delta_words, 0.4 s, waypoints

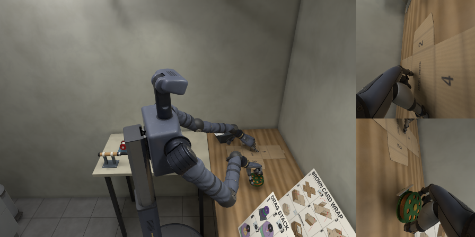R 414 1120 1071, 32 85 -43, 81 -1 58, 51, tips 15 1 125, 16 89 126, 6 45 63, -10 43 55, -22 42 51. L 474 1181 1447, 39 84 37, -68 0 73, 72, tips 14 13 123, 14 -106 124, 6 -43 75, -10 -41 67, -22 -39 60. Base. Camera 1192, -3 52 85, 100 6 0

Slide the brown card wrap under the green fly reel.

R left 2 near 2 tipaway 0 close 15t500521500i501482500m500500500r500500500l500500500 L left 8 down 5 near 9 tipleft 1 close 2t502498501i502501501m500500500r500500501l500500500 B500500500
